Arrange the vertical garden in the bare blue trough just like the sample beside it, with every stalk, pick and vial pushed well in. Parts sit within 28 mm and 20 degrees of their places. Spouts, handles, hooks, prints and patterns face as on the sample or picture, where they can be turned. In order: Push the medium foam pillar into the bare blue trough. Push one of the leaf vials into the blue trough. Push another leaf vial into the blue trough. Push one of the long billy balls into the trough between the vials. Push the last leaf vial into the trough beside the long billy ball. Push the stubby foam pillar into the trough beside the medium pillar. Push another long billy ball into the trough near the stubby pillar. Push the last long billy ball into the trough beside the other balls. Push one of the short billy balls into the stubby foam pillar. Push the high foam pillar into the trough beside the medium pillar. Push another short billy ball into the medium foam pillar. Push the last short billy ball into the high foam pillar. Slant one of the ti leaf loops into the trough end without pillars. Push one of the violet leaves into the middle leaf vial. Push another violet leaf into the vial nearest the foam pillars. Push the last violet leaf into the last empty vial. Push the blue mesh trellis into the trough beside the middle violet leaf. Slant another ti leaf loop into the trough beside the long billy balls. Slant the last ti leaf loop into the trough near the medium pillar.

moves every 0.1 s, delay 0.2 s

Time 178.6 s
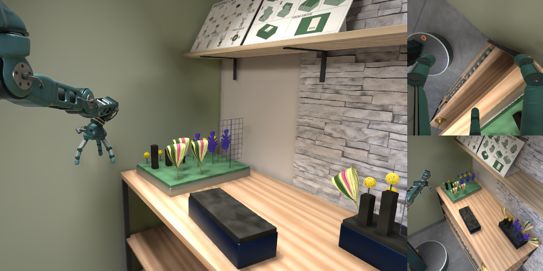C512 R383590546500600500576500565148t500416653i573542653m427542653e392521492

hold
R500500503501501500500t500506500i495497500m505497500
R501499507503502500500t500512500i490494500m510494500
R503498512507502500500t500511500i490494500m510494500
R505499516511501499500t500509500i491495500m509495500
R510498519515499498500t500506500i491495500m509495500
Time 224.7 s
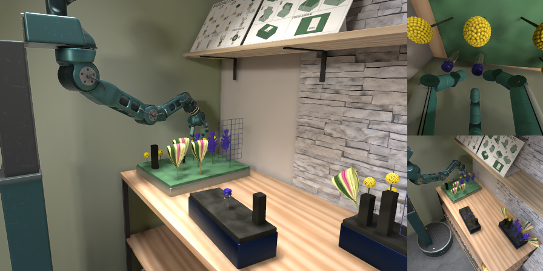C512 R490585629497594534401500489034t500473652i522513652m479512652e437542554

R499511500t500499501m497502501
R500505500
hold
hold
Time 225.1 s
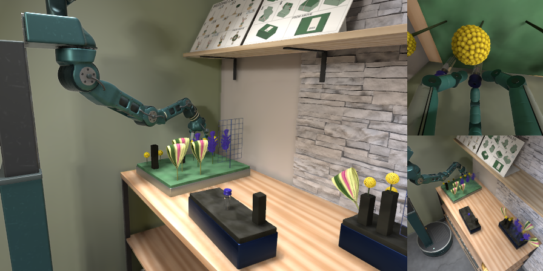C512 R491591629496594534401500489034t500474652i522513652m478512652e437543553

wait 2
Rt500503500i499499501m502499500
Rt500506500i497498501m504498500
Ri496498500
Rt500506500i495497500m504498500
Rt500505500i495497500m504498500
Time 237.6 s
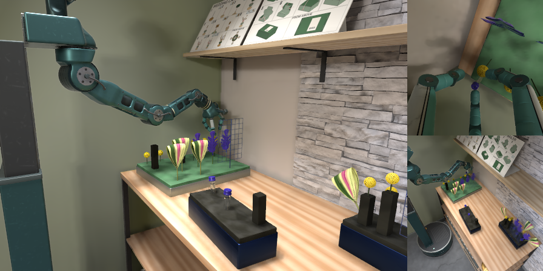C512 R516572621522592532414534461042t500471652i525514652m474515652e445541548

R500521500t500499501i502501501m499501501
R500516500
R500509500
Rt500499500
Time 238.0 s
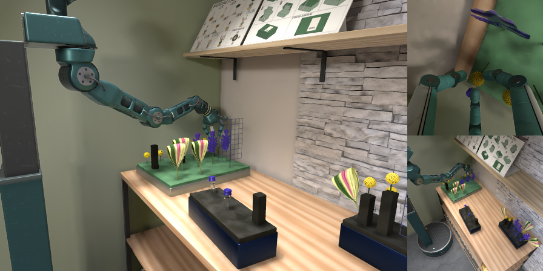C512 R516581621522592532414534461036t500473652i522513652m477513652e444543547

hold
R500500500
Rt500504500i498499500m503498500
Rt500509500i496497500m505497500
Rt500505500
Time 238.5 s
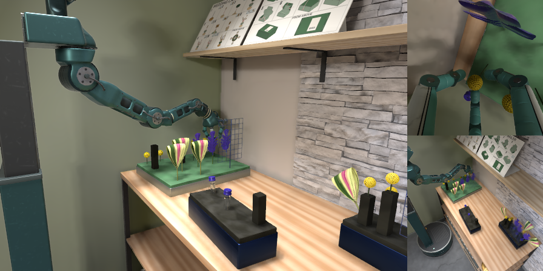C512 R516582621522592532414534461039t500472653i524514653m476514653e444543547

Rt500506500i496497500m505497500
Rt500504500i496497500m505497500
Ri496497500m501500500
Rt500503498i497498498m505497497
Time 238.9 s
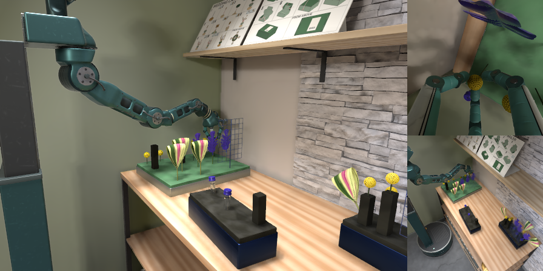C512 R516582621522592533414534461026t500480653i519511653m481511653e444543547

Rt500506496i493496496m509495495
R500499500t500507496i492496495m511494494
R500492500i493496496m510494495
R500484500
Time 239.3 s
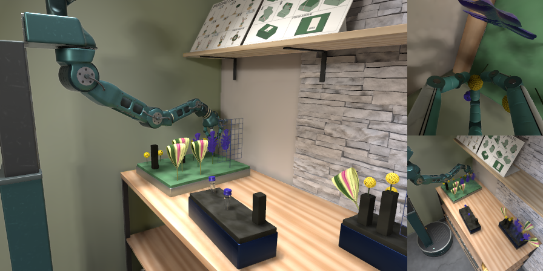C512 R516582621522592532414534461023t500481652i517510652m482510652e444543547

R500478499t500507497i493496497
R499475499t500508497i492495496m511494495
R499470499t500509496i490494495m512493494
R499467500t500510496
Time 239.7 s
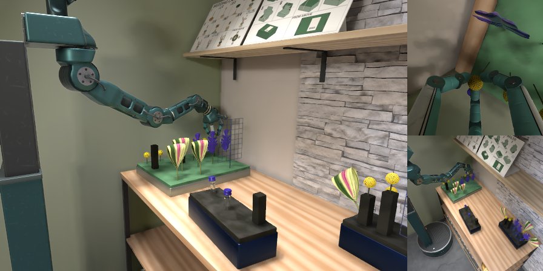C512 R516575621522592532414534462021t500481652i516509651m483510652e445542548

R501461500500501500500m512493494
R502453498500502500500t500506498i495497498m508495497
R503447493500505500500
R503446486499507501500
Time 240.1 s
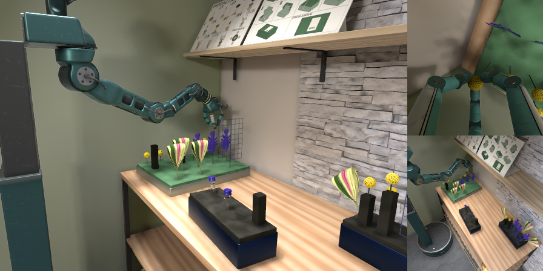C512 R517558621523592533414534463020t500482652i516509651m483510651e447536550

R502447479499509501500t500506497
R501449472500510500500
R498456465500511500500i493496497m508494496
R496463459500512500500t500507497i492495496m510494495
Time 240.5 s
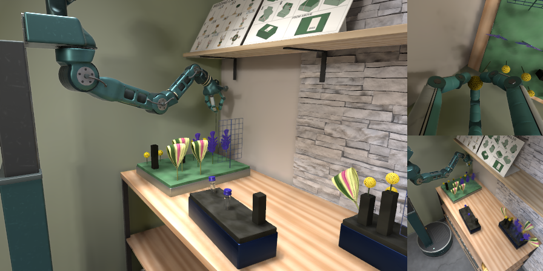C512 R517536612526592529410534474021t500482652i516509651m483510652e450528552

R493472453499512500500t500508496i491494495m511493494
R491479448499512500500t500509496i490494495m511493494
R490487445499512501500m511493494
R490492444499512501500m511493494
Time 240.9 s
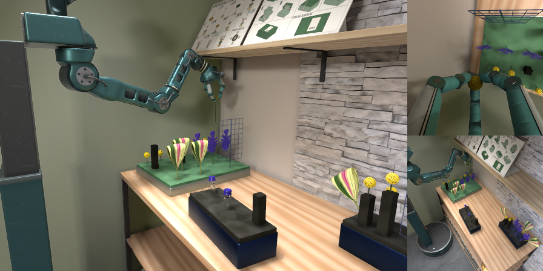C512 R515523593531592525407535490020t500482651i516509651m484509651e452529549

R490496443499512501500m511493494
R490498443499513501500
R491499443499513500500
R493500443499512500500
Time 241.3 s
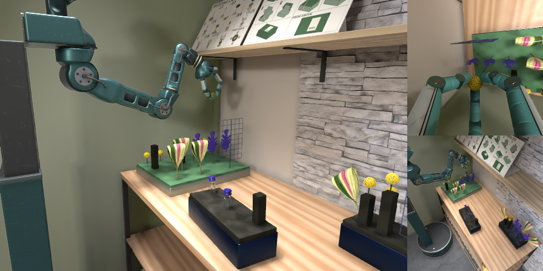C512 R510520569535592519406534507020t500482651i516509651m484509651e454534543

R498498443499512497500
R503495443499513494500
R505494443498513493500
R504496443498512493500
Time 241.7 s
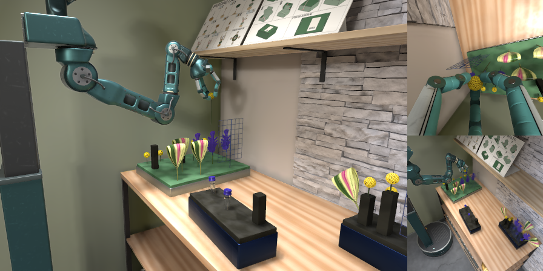C512 R509519545542590513411539523019t500483651i516509651m484509651e458538535

R503499442498512494500
R502500442498512495500t500507496i492495496m509493495
R500503443499513496500t500505498i495496498m506495497
R499506443500513497500i495496498m506495497
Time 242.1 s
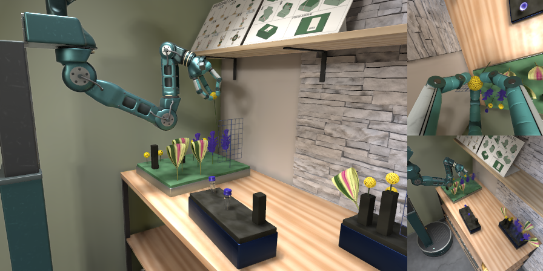C512 R511517521551586503420547537020t500483651i516509651m484509651e462542524

R498510444499512498500m506495497
R497513445499512499500i495496497m506495497
R495518447500511501500i495496497m506495497
R494523449500510504500i495496497m506495497
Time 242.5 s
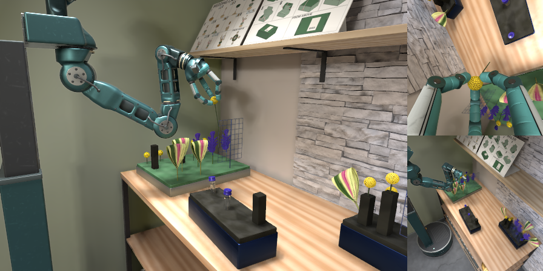C512 R510521497554584493429550551020t500482652i516509651m484509651e463547509

R493529452502510506500i495496498m506495497
R493535456504510507500i495496498m506495497
R493540462505510508500i495496498m506495497
R494543465505510509500i495496497m506495497
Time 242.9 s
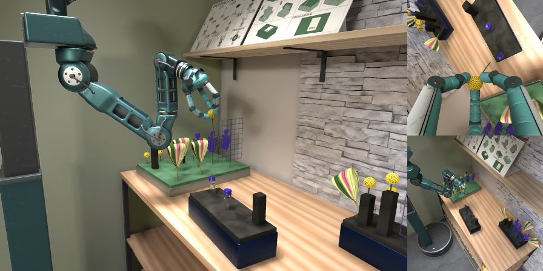C512 R507533476546588488434543562020t500482652i516509651m484509651e459555494

R500541463504510506500i494495497m506495497
R507537461502509502500i495495497m506495497
R509533465500508500500t500506497i494495497m507494496
R508529471499506500500t500508496i493494496m509493495
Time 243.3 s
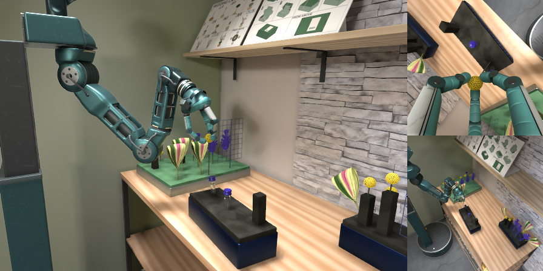C512 R506551460537592488440533573020t500482652i516509651m484509651e450564484

R505523481499504499500t500509496i491494495m510493495
R503517490i491493495m510492495
R501509496500501499500t500507497i493494496m508493496
Rt500505498i495496498m506495497
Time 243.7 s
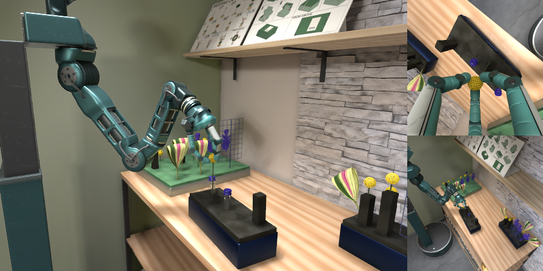C512 R509561451536592485445534577020t500483651i516509651m484509651e443569481

Ri495496498m506494497
Ri495496498m506494497
Ri495495497m506494497
Ri495495497m506494497
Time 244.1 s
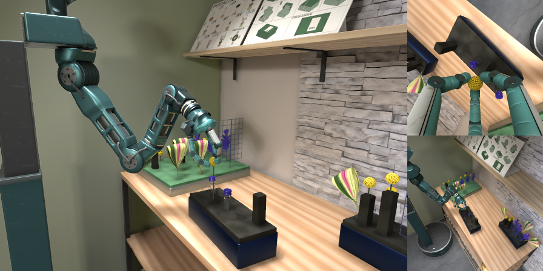C512 R509562451536592485446534577020t500482652i516509651m484509651e443569481

R500499501i495495497m506494497
Ri495495497m506494496
Ri495495497m506494496
Ri495495497m506494496
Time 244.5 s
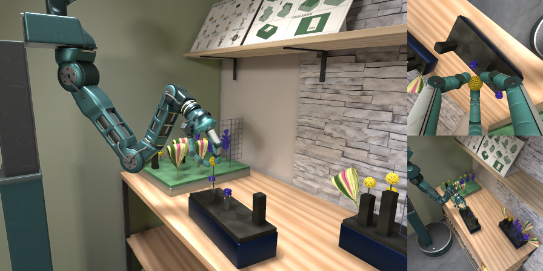C512 R509561451536592485446534577020t500482652i516509651m483510651e443569481

Ri495495497m506494497
Ri495495497m506494497
R499503500i495495497m506494497
R499509500i495495497m506494497
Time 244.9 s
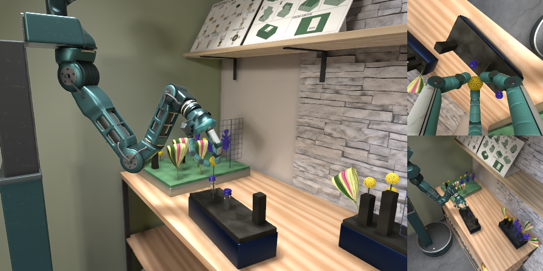C512 R509561451536592485446534577020t500482652i516509651m483510651e443569481

R500514500t500506497i495495497m506494497
R500515500i495495497m506494497
R500515501i495495497m506494497
R500515501i495495497m506494497
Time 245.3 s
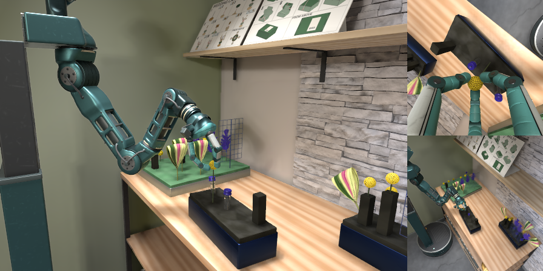C512 R509566451536592485446534577020t500482651i516509651m483510651e440572482

R500517500i495495498m506494497
R500519500500500501500t500507497i494495497m508493496
R500519500t500508496i493494496m509492495
R500518500t500509496i491493495m510492495
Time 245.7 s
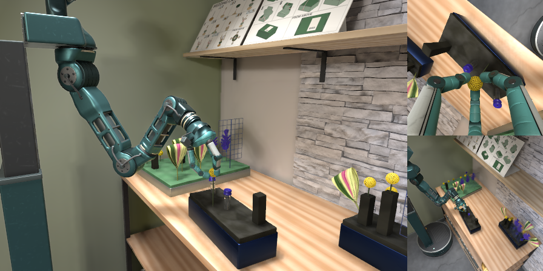C512 R509573451536592485446534577020t500482651i516509651m483510651e435574483

R500514500i491493495m510492495
Ri491493495m510492495
Ri491493495m510492495
Ri492493496m510492495
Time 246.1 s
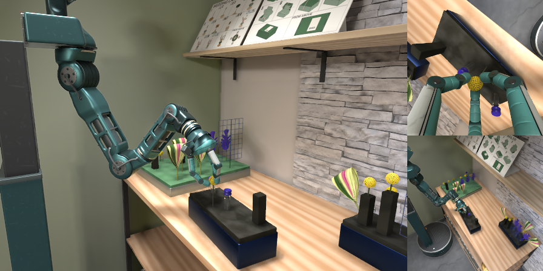C512 R509578451536592485446534577020t500483651i516509651m484509651e432576484

Ri492493496m510492495
Rt500504498i496497498m505496498
R499500499t500499500i499500500m500500501
R500499499i501500500m499500500
R500497500t500499500i501501500m499501500
R500493500t500498500i502501500m499501499
R500487500t500497500i503501500m498501499
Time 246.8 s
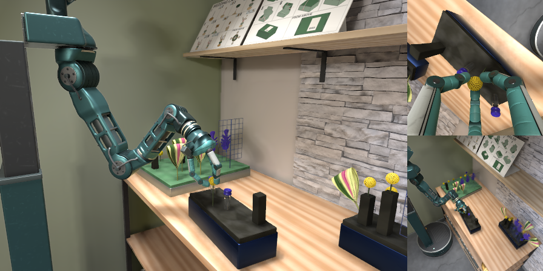C512 R509578451536592485446533577023t500481651i517510651m482510652e433576484

R500480500t500491500i507504500m493504499
R500474502t500491501i507504501m493504501
R503471509499498497500m495503501
R509469521499494494500i503502501
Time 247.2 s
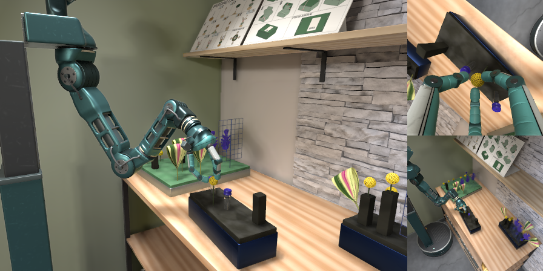C512 R509571451536592485446533577034t500475651i521512651m477513651e437573483

R513469532499491491500
R516468538499489488500t500499500
R517467541499488487500
R517467541499487487500
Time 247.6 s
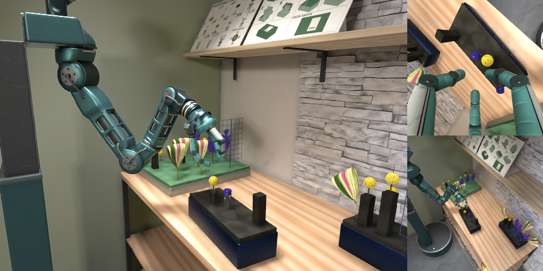C512 R513558461546588488442540571042t500471652i525515652m474515652e442571487

R516468542498487486500
R513468543499487486500
R510468544499488487500
R508469544499488488500
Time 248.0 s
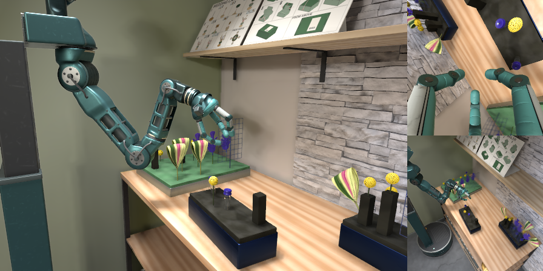C512 R520544479564577496440554559043t500470652i526515652m474515652e445569493

R505474540499490489500
R502479535499492491500
R500488527500495494500
R499496518500497497500
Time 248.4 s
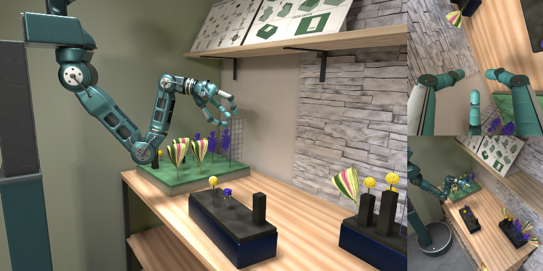C512 R524532497576565505441565549043t500470652i526515652m474515652e447567500

R499502509500498499500
R499502503500499499500
hold
hold
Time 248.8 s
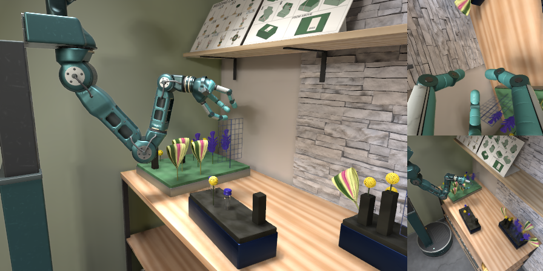C512 R524530504578562508442567546043t500470652i526515652m474515652e445568503

hold
B500500503
B500500514
B501500530
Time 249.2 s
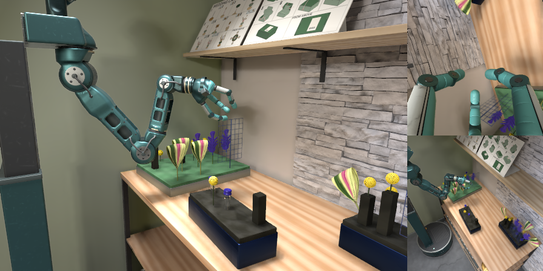C512 R523530504578561509442567546043t500470652i526515652m474515652e445568503

R500500501 B502500546
R500500503 B502500558
B502500567
B502500573
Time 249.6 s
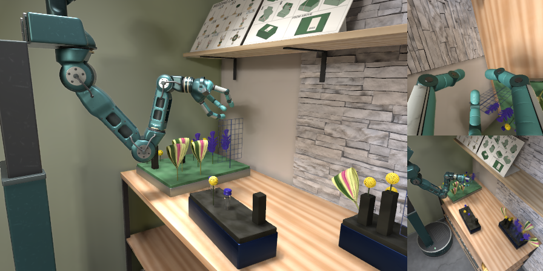C512 R520530521577562518437567539043t500470652i526515652m474515652e442568511

R499499500 B502500575
B502500573
B502500567
B502500558
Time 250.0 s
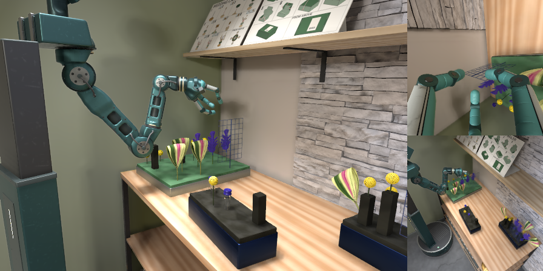C512 R509530552571562534430567524043t500470652i526515652m474515652e435568525

B501500545
R501500499 B501500531
R501500498 B500500515
R501500497
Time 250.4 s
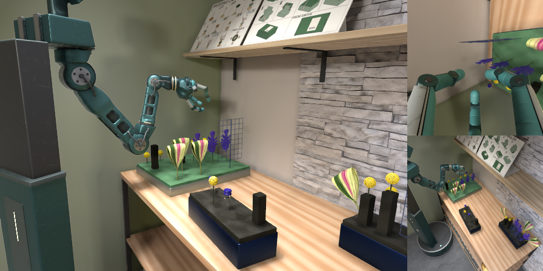C512 R498530571566562543428567514043t500470652i526515652m474515652e429568533

hold
hold
hold
hold
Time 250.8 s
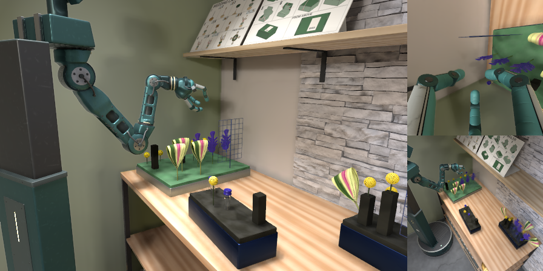C512 R498530570565561544427567514043t500470652i526515652m474515652e429568533

R500501500
R500506500e500506500
R500513500e500514500
R500521500e499521499
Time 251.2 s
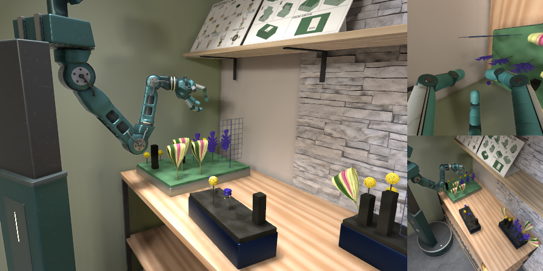C512 R498531570566561544427567514043t500470652i526515652m474515652e429569533

R500526500e497525497
R500526500e497524498
R500523500e499522499
R500520500e500521501
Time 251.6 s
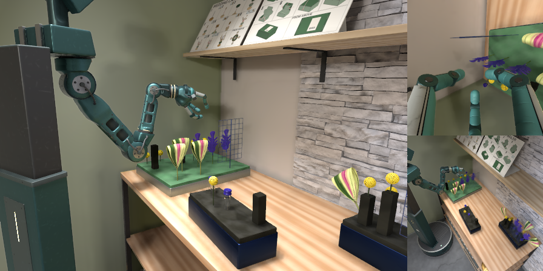C512 R498541570565562544427567514043t500470652i526515652m474515652e428579532

R500521500e500521500
R500520500e501520501
R500515500e504517503
R500507500e505510504
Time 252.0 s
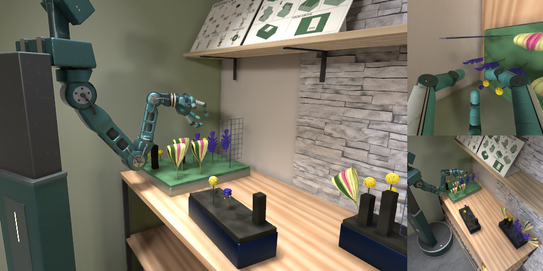C512 R498550570565562544427567514043t500470652i526515652m474515652e428588532

hold
hold
hold
hold
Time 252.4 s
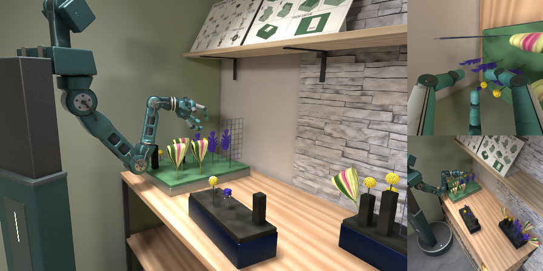C512 R498552570566561544427567514043t500470652i526515652m474515652e429590533

R500493501t500502500i499499500m501499500
R500484502i497498499m503498499
R501474508499499502500t500506498i492495497m507496497
R502467516498498504500t500501500i498499500m501499500
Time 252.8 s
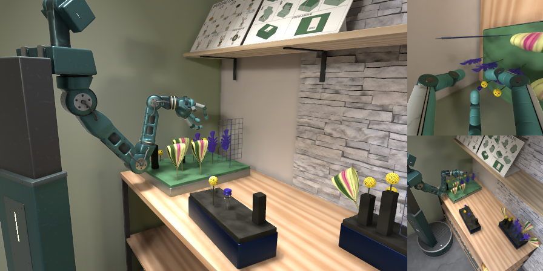C512 R498549571566561544427567514041t500471652i525514652m475514652e431588535

R505465530496496507500t500499501i502501501m498501502
R508468542495495509500m497502502
R509476551495494511500
R509485554495494511500
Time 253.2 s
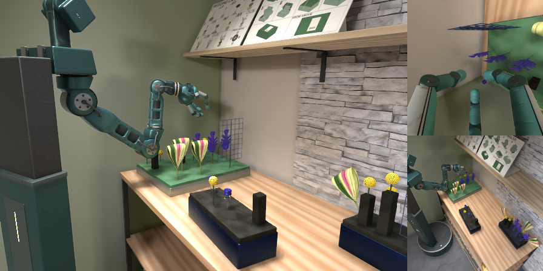C512 R500535582557569544421561507038t500472652i523513652m476514652e441570548

R509496557494493511500
R509505557494493511500
R508514556495494512500
R508520555496494511500
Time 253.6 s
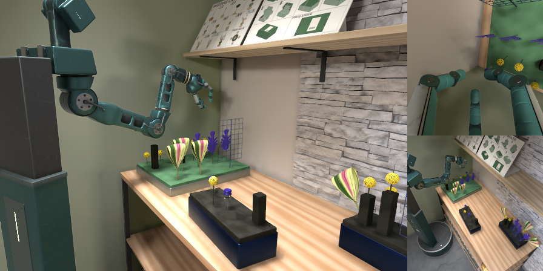C512 R503533605540582541412547494039t500472653i524514652m476514652e444552559

R507528551496494510500
R506535547496494510500
R504543540496495509500
R501549534497495508500
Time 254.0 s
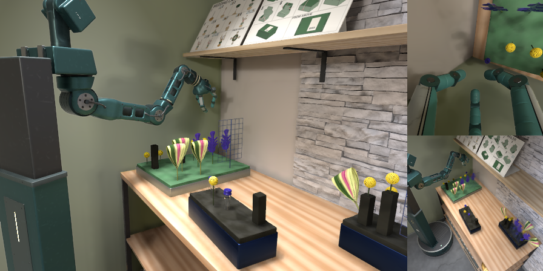C512 R506543627523590537406531483039t500472653i524514652m476514652e443540564

R499554524498496506500
R497555516498497505500
R497552509499498504500
R497544505499499503500
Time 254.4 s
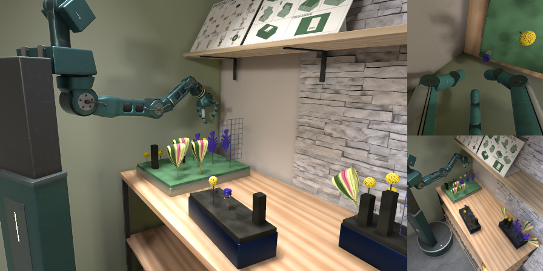C512 R505565637511594534405520476039t500472653i524514652m476514652e442536566

R499534502
R500523501
R500511500
R500504500
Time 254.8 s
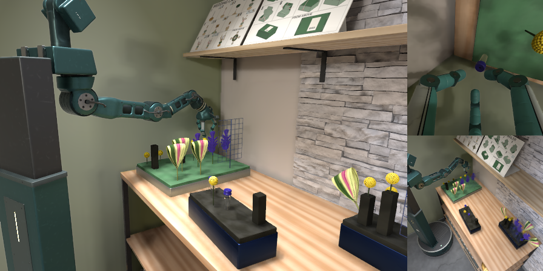C512 R504579639508594533405517475039t500472653i524514652m476514652e442540566

R500500500
hold
R500501500t500501500
R501505500t500504498i496497498m505497498
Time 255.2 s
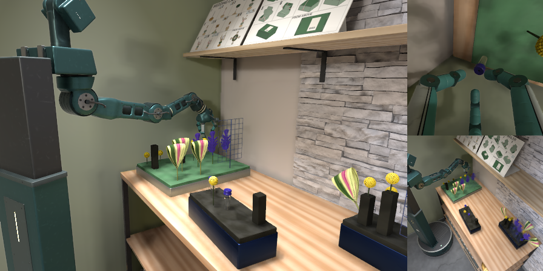C512 R504580639508594533405517475039t500472653i524514652m476514652e441541565

R501511500t500502500i499499500m502499500
R501517500501499500500t500504499i496498499m504497499
R501520500t500507498i492495497m508495497
R501518500500500500500t500499501i501501501m499501501
